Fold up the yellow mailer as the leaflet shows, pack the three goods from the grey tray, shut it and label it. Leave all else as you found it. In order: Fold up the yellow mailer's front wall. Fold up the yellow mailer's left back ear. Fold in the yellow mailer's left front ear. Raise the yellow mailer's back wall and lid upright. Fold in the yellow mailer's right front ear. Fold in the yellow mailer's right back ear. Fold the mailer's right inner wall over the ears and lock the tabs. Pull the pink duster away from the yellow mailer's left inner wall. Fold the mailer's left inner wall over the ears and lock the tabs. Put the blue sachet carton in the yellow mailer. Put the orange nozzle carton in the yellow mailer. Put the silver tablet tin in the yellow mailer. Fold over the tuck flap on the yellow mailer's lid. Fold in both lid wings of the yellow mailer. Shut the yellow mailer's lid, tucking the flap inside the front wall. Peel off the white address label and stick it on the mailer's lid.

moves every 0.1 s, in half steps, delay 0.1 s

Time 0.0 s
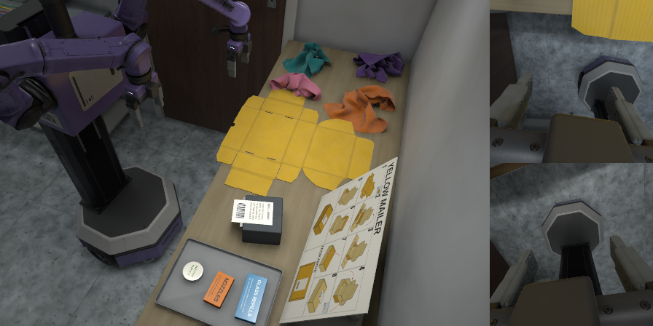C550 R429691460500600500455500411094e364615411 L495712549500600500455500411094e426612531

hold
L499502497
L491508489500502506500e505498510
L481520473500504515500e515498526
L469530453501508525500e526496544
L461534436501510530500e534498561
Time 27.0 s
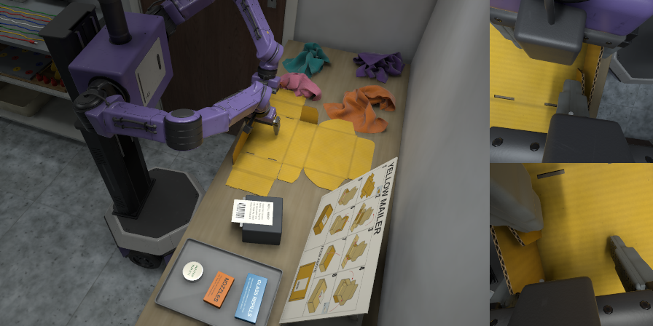C550 R519740496513595529594497466094e464664416 L518729510491596473406501533000e485646592

L570436505502500501500
L599444503511500497500
L626466497521500494500
L645492490530500490500e539516380
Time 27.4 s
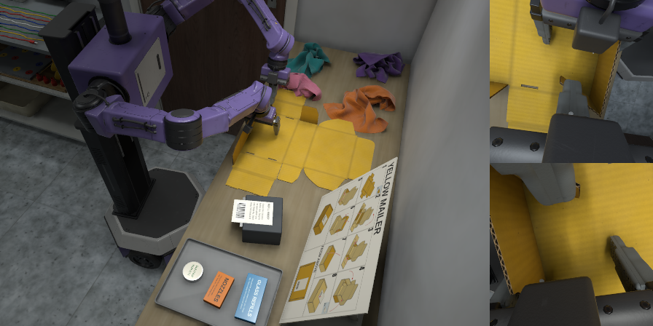C550 R519740496513595529594497466094e464664416 L528719511491596474406501533000e485644590

L652506488535500488500e541538362
L637510490533498489500
L612510491526498489500
L571508495517500493500
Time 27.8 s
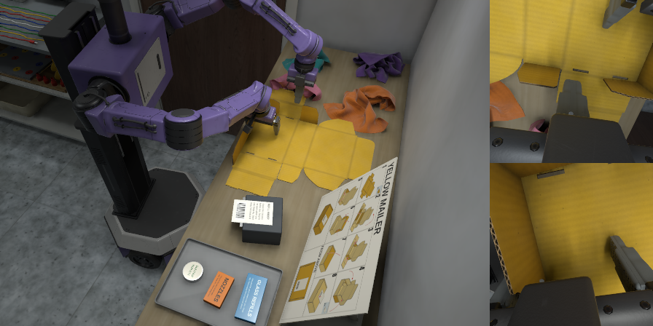C550 R519740496513595529594497466094e464663416 L552718509497600493406499534000e492649567

L537508497
hold
L506506500
hold
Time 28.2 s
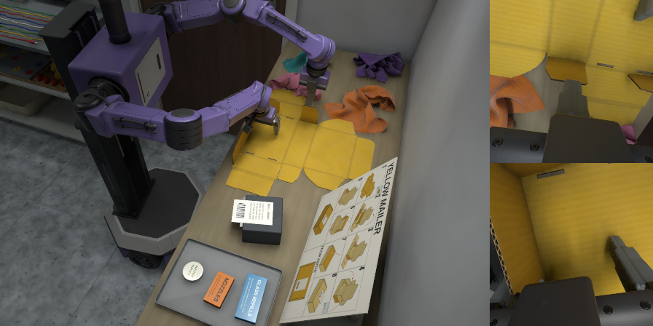C550 R519740496513595529594497466094e464663416 L560718509500600500406500534000e493654557

L504504499500500500540
L506506500500500500540
L506506500500500500540
L506506500500500500538
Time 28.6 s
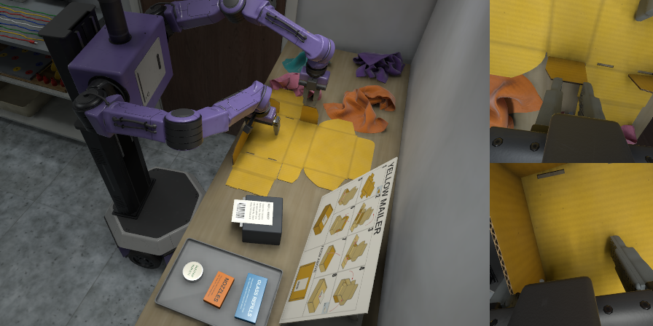C550 R519740496513595529594497466094e464663416 L560718508500600500406500534039e493654557

hold
hold
L507506498
L509516497
L513532493
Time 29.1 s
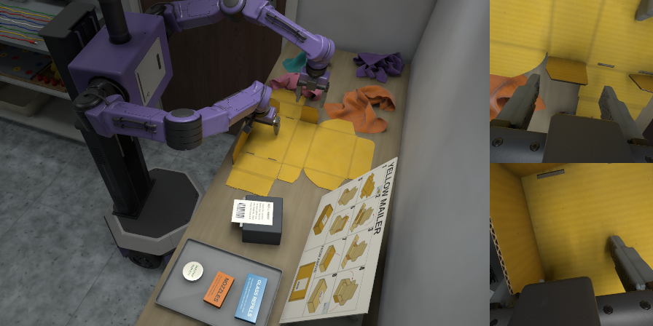C550 R519740496513595529594497466094e464663416 L560718509501600500406501534077e493654557

L514548494
L514558494
L505558497
L496548501
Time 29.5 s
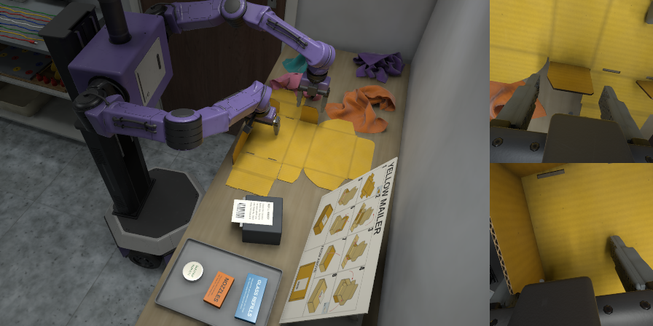C550 R519740496513595529594497466094e464663416 L562725508500600500406500534077e494658555

L486524506
L482500509
L478482510
L474480511
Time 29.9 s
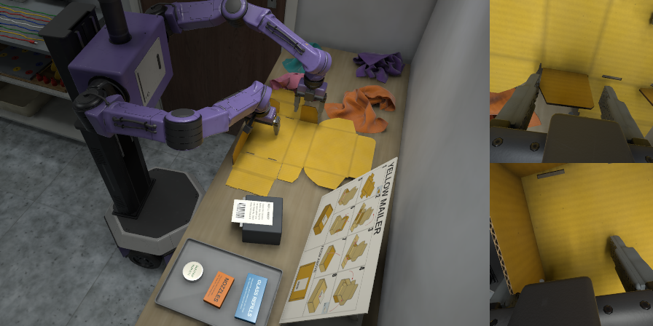C550 R519740496513595529594497466094e464663416 L560729508501600500406501533078e494657557

L469480511
L466484515
L462488515e490472539
L459492517e490476539
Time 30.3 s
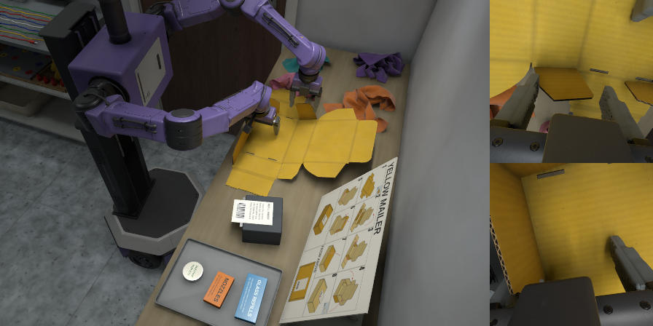C550 R519740496513595529594497466094e464663416 L554724510502600499406502533078e492649565

L455496517
L452500519
L450506520
L450514520
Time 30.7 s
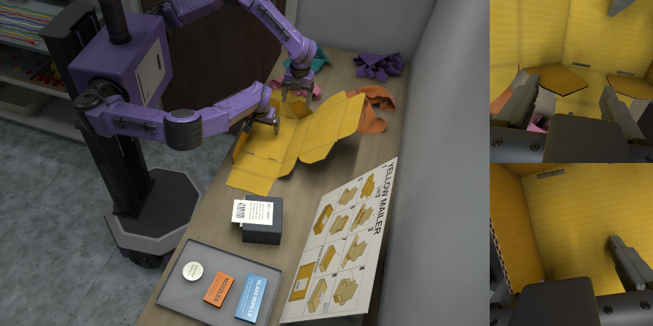C550 R519740496513595529594497466094e464664416 L546721513503600499406503533078e489644573

L450522520
L454528519
L466530515
L485528508
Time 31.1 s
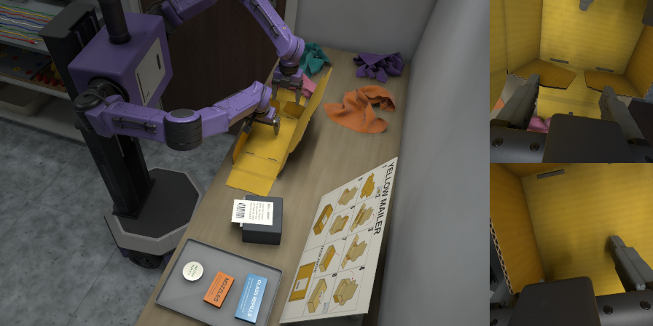C550 R519740496513595529594497466094e464664416 L537723516503600499406503533077e487640578

L497524503
hold
hold
R502512501 L499526502503500505482
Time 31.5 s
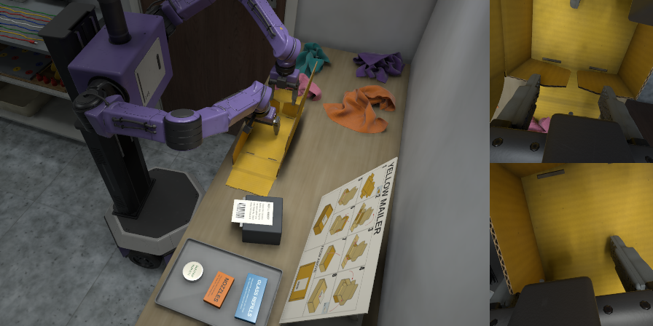C550 R519740496513595529594497466094e464664416 L536723517502600499406502533076e487640578

R497496501
R492468498 L504524501
R483434495e485468481 L506522500
R475402486e475450471 L506522500500500500500
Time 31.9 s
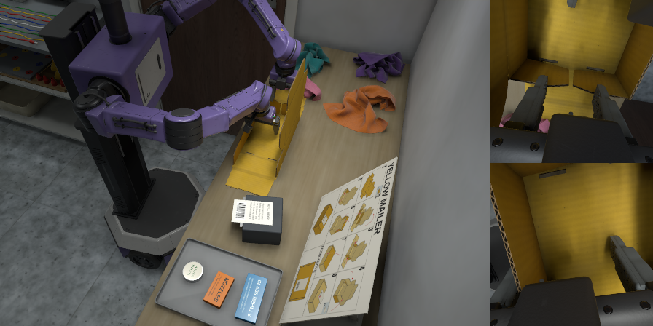C550 R518737496512595529594499466094e463661415 L536724517500600500406500533059e487641578

R463396478499500504500e467444465
R437414453489500507500e455438455
R409444428480500511500e445440447
R388474407471498512500e436444443
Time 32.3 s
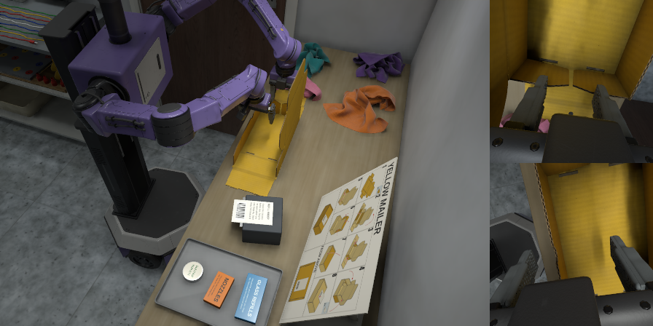C550 R509720491510596526594499466094e456651407 L536724517500600500406500533059e487640578

R379492398469498513500e430450443
R377504397467498513500e431460447
R383516399469500513500e433472452
R413544417476500511500e455496461
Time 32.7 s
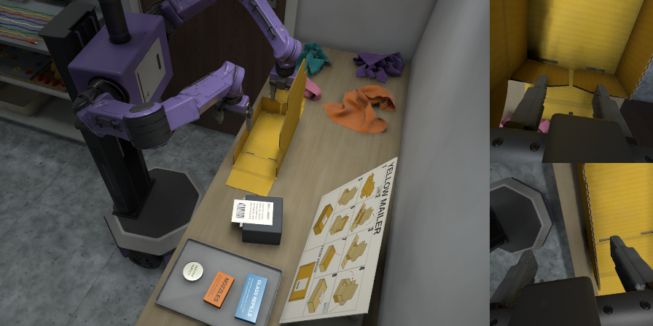C550 R488718473504600509594499467094e443643397 L536724517500600500406500533059e487640578

R452570437e481520473
R508570454e503532484
R551552463497500503500e516530496
R584526484e534522519
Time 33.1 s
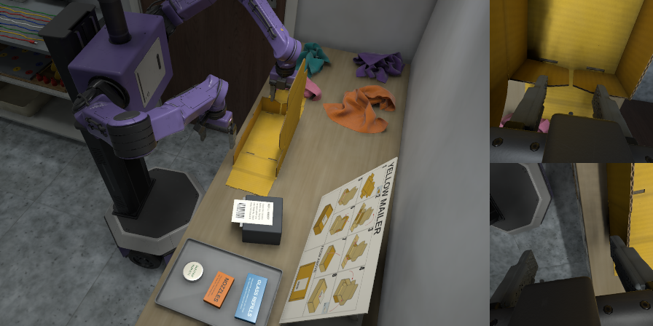C550 R480726463501600501594500467094e441646393 L536724517500600500406500533059e487640578

R596514509e550514541
R589506544e561506559
R570502572e564500572
R534502592e555494573
